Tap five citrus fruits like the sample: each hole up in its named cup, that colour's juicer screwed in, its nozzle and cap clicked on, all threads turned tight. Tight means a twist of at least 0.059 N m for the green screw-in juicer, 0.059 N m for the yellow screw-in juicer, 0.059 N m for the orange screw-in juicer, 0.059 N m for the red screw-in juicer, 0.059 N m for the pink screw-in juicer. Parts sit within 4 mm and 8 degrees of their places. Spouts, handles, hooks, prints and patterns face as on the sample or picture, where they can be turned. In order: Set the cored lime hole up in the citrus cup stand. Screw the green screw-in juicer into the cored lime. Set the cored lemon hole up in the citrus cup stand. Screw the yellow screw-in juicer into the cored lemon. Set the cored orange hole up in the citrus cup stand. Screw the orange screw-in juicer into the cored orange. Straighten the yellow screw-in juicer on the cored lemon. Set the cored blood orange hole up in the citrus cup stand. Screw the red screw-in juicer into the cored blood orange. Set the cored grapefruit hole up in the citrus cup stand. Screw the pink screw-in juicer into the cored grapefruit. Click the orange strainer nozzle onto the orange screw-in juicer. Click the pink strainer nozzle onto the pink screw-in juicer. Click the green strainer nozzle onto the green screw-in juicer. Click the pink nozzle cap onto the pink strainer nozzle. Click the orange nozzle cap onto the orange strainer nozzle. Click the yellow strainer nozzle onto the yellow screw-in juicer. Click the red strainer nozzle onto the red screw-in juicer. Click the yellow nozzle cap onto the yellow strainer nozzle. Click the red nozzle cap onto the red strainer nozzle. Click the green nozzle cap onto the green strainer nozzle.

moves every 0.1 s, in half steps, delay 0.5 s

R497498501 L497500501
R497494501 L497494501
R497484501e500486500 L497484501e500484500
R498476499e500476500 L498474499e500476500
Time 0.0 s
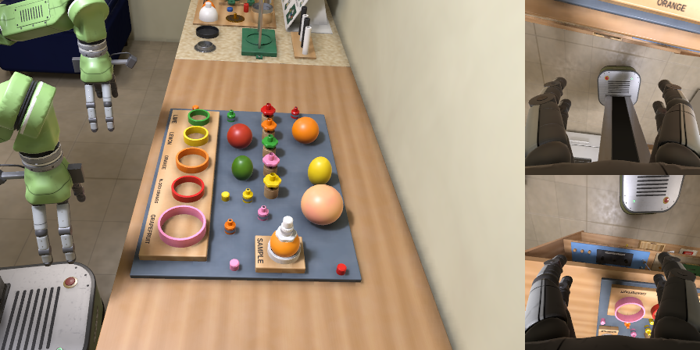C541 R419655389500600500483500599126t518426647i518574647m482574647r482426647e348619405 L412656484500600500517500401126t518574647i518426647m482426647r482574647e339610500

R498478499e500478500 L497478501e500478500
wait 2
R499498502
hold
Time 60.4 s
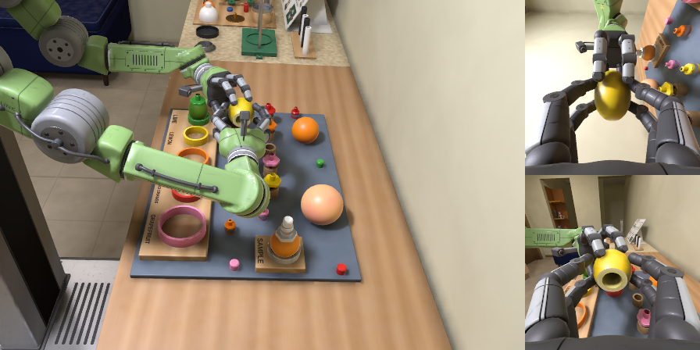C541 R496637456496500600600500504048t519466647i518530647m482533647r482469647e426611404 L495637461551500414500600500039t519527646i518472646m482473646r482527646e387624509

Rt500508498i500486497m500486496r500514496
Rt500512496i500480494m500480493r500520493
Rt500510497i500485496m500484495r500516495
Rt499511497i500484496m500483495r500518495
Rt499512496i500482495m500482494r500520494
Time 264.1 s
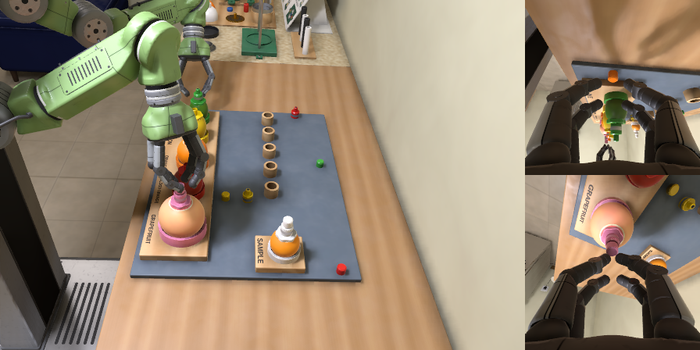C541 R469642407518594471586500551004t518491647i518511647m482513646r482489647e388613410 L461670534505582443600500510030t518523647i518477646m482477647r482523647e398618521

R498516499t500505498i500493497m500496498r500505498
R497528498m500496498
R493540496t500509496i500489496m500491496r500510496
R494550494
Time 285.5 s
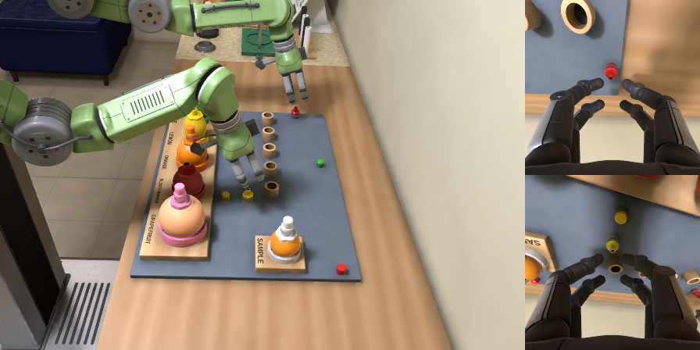C541 R502665439533594509473500596023t519480646i518520646m482519646r482480646e408624415 L535666530533594500499500600024t518520647i518480647m482480646r482520646e438604517

R509532501
R506528502
R504522501
R503512502
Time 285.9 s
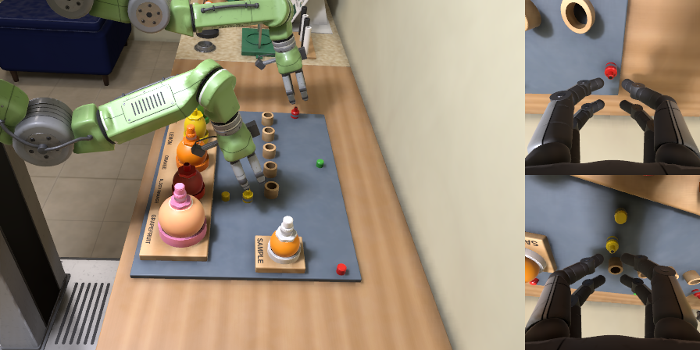C541 R502666439533594509473500596023t519480646i518520646m482519646r482480646e408624415 L535666530534594500499500600024t518520647i518480647m482480646r482520646e438604517

R500504500
hold
hold
hold
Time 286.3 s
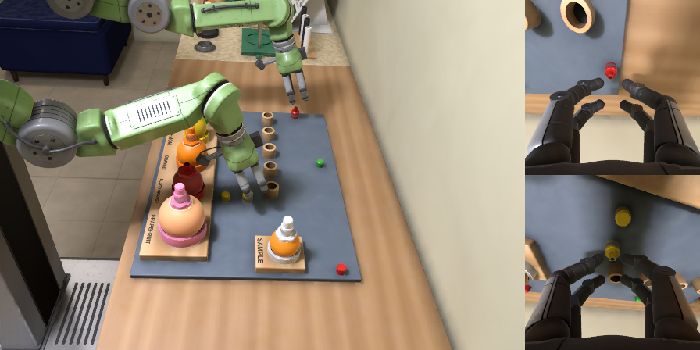C541 R504673440533594509473500596023t519480646i518520646m482519646r482480646e409625416 L535666530534594500499500600024t518520647i518480647m482480646r482520646e438604517

Rt500504500i500496500m500496500r500505500
hold
Ri500496500m500495500r500505500
Rt500504500i500495500m500495500r500505500
Rt500504500m500495500r500505500
Ri500495500m500495500r500505500
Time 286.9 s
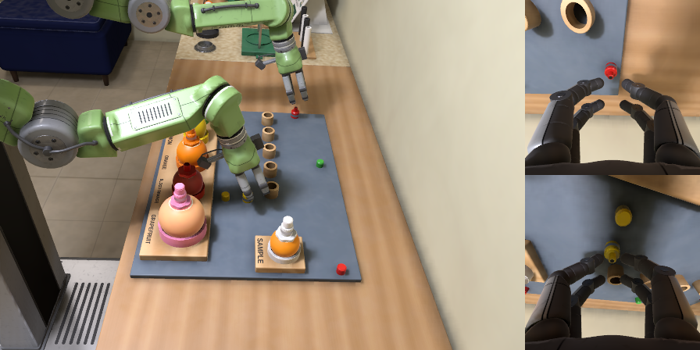C541 R505674440533594509473500596023t519480646i518520646m482519646r482480646e409625416 L535666530534594500499500600024t518520647i518480647m482480646r482520646e438604517

Rt500504500i500495500m500495500r500505500
Rt500499500i500501500m500495500r500505500
Ri500501500m500495500r500505500
Rt500501500i500498499m500497500r500502500
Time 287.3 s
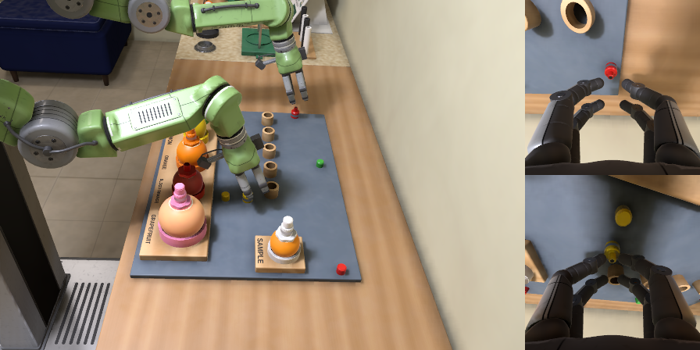C541 R505674440533594509473500596015t519485646i518515646m482515646r482486647e409625416 L535666530534594500499500600024t518520647i518480647m482480646r482520646e438604517

Rt500505499i500492498m500496498r500505498
Rt500508497i500487495m500491495r500509495
hold
Rt500508497i500487495r500509496
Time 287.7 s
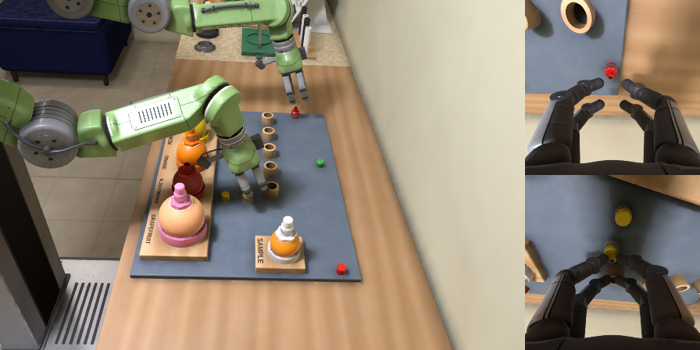C541 R505674440533594509473500596010t519488647i518513647m482509647r482492647e409625416 L535666530534594500499500600024t518520647i518480647m482480646r482520646e438604517

Rt500507498
hold
hold
R496482502500498500500
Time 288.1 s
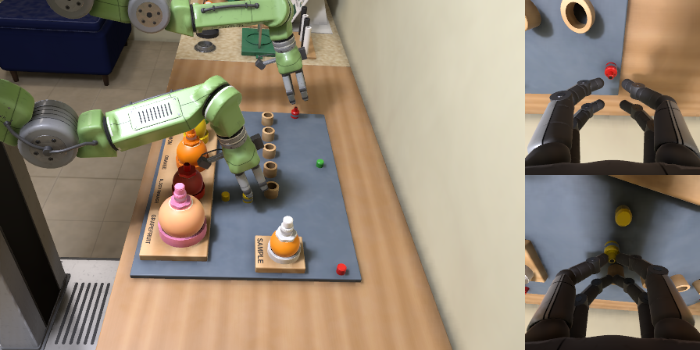C541 R505674440533594509473500596009t519488647i518513647m482507646r482494647e409625416 L535666530534594500499500600024t518520647i518480647m482480646r482520646e438604517

R493464507500496500500
R481452526500490500500
R466450545500482500500
R454452563500472500500
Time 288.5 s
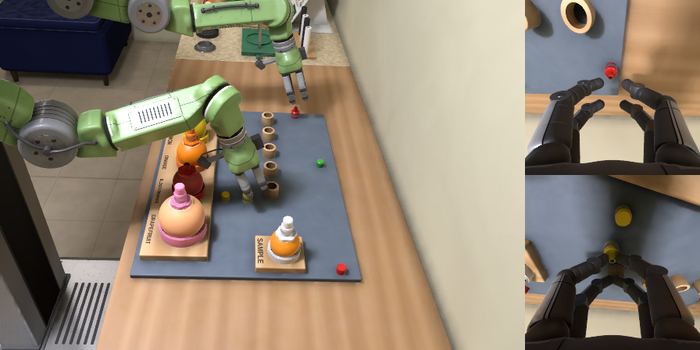C541 R505674440533594509473500596008t519489646i518513647m482506646r482494646e409625416 L535666530534594500499500600024t518520647i518480647m482480646r482520646e438604517

R447454573502468501500
R444456578502466501500
R444458578500466500500
R444458578500466500500
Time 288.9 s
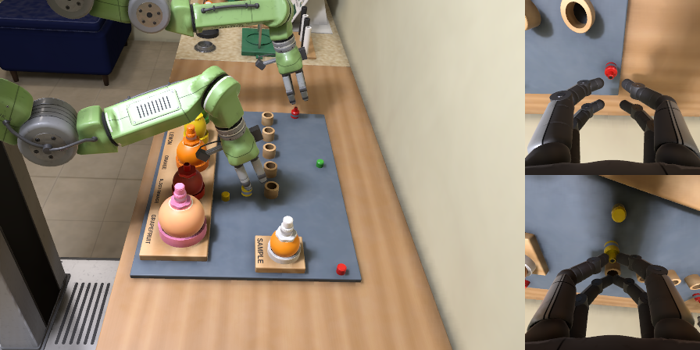C541 R503668442533594510470500595008t519489646i518513647m482506646r482494646e409624416 L535666530534594500499500600024t518520647i518480647m482480646r482520646e438604517

R444456578502466501500
R444456578502466501500
R444456578501466503500
R445458576499466502500
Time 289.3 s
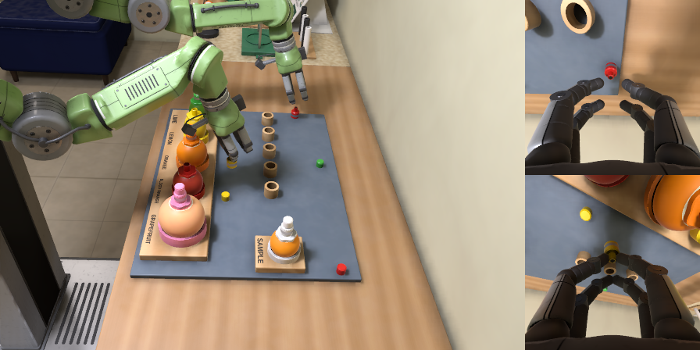C541 R494660455530594516453500588008t519489646i518513647m482506646r482494646e405622418 L535666530534594500499500600024t518520647i518480647m482480646r482520646e438604517

R446460575500468500500
R452466566502472501500
R460474553502476501500
R475494534502484501500
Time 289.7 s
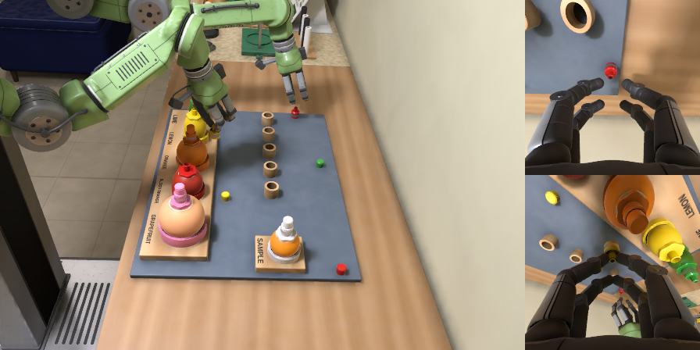C541 R482650473526594524431500573008t519489646i518513647m482506646r482494646e404620421 L535666530534594500499500600024t518520647i518480647m482480646r482520646e438604517

R486510517502492501500
R493514503
hold
hold
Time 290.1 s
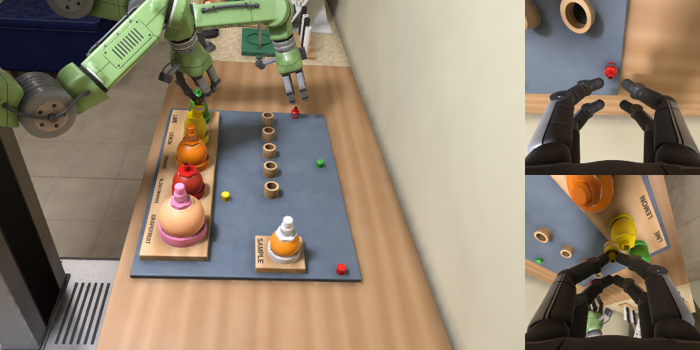C541 R470642489519594528417500556008t519489646i518513647m482506646r482494646e404616426 L535666530534594500499500600024t518520647i518480647m482480646r482520646e438604517

R498498499
hold
hold
hold
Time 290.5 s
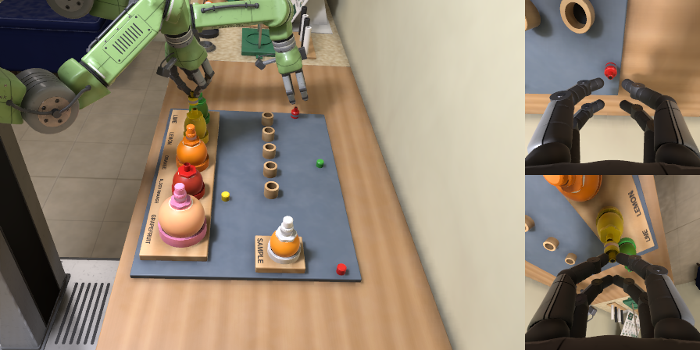C541 R467643494517594530413500549008t519489646i518513647m482506646r482494646e404616428 L535666530534594500499500600024t518520647i518480647m482480646r482520646e438604517

R499510497
R502520497
R502524497
R499518497
R498510496
hold
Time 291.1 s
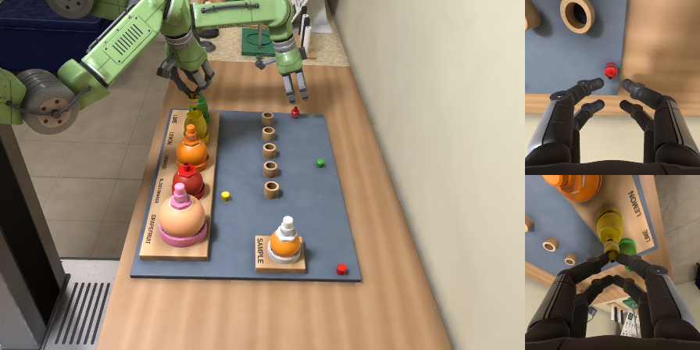C541 R467643494517594530413500549008t519489646i518513647m482506646r482494646e404616428 L535666530534594500499500600024t518520647i518480647m482480646r482520646e438604517

hold
R498502499
hold
hold
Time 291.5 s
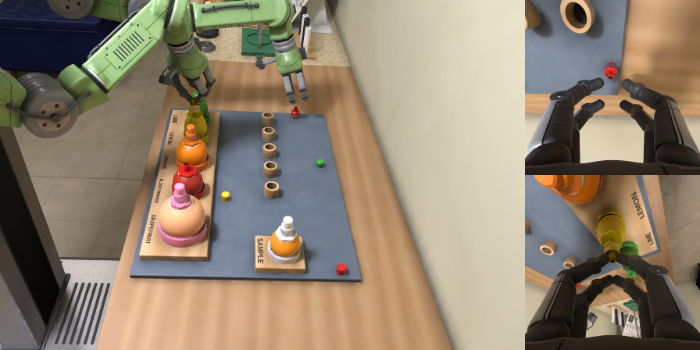C541 R468647494516594530413499549008t519489646i518513647m482506646r482494646e404618427 L535666530534594500499500600024t518520647i518480647m482480646r482520646e438604517

hold
R497512498t500510496i500479490m500485493r500515493
R497522498t500516492i500471484m500477487r500523487
R498532496t500518491i500472485r500523486
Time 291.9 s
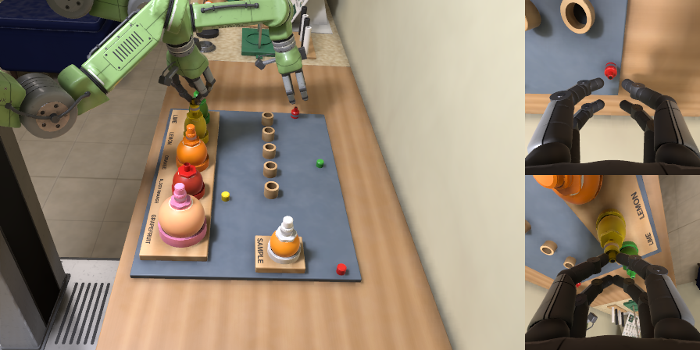C541 R468647494517594530413500549008t519489646i518513647m482506646r482494646e404618427 L535666530534594500499500600024t518520647i518480647m482480646r482520646e438604517

R498534496i500471485r500523486
R496540495m500477487
R495546497
R497540498
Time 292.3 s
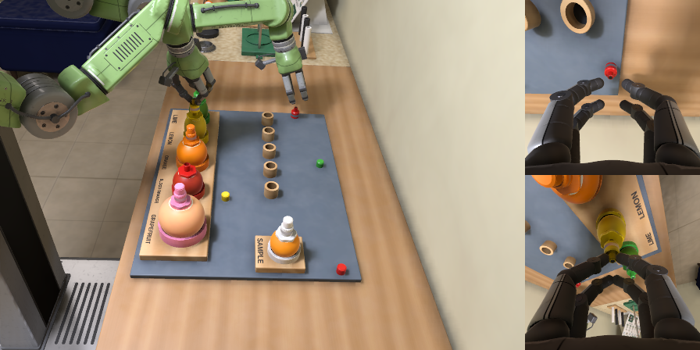C541 R468648494517594531413500549008t518489646i518513647m482506646r482495646e404618427 L535666530534594500499500600024t518520647i518480647m482480646r482520646e438604517

hold
R497528498
R497518498
R498508499
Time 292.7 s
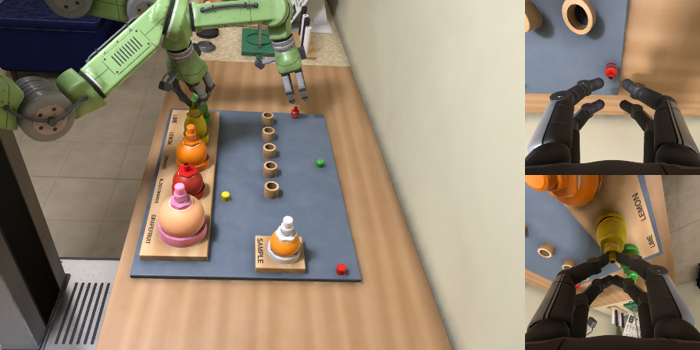C541 R468651494517594531413500549008t518489646i518513647m482505645r482495645e403619427 L535666530534594500499500600024t518520647i518480647m482480646r482520646e438604517

R498502496
R498500496
hold
hold
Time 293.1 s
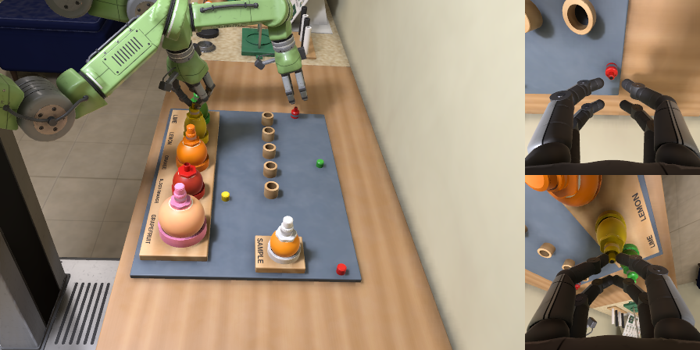C541 R468651494517594531413500549008t518489646i518513647m482505645r482495645e404619427 L535666530534594500499500600024t518520647i518480647m482480646r482520646e438604517

hold
hold
R498502499
hold
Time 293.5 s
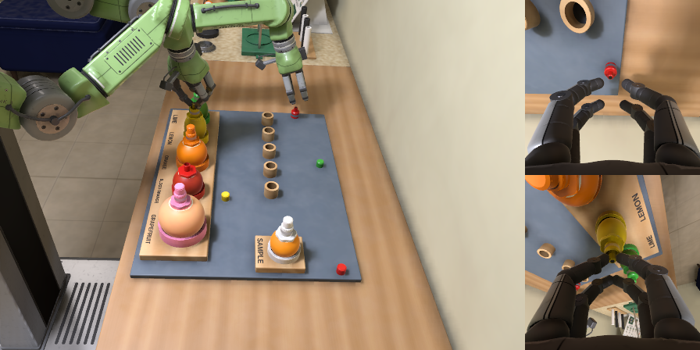C541 R468650494516594530413499549007t518490646i518513647m482505645r482495645e404619427 L535666530534594500499500600024t518520647i518480647m482480646r482520646e438604517

hold
R497500498t500517492i500471485m500478487r500522487 L503510495
Rt500511495i500479490m500485492r500514492 L507524493
Rt500500499i500494496m500501498r500498498 L509530494500498500500
R499498497t500492501i500505499m500512501r500487501 L511528495
